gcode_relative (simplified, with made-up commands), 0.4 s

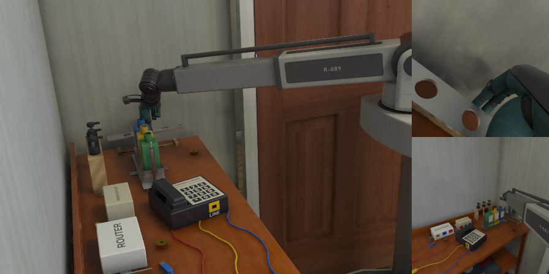R 667 -583 72, 0 0 -100, -5 -100 0, 39, tips 15 19 122, 24 72 123, 6 72 123, -8 29 69, -16 30 59. Base. Camera 936 1016 666, -27 -89 -37, -95 31 -7

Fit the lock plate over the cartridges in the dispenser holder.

G91 G1 X4.0 Y18.8 Z95.2 A0.0 B-0.2 C12.0 S24.2
M100 (ring) 0.1 -0.6 -2.2
M100 (little) -0.5 -0.2 -1.6
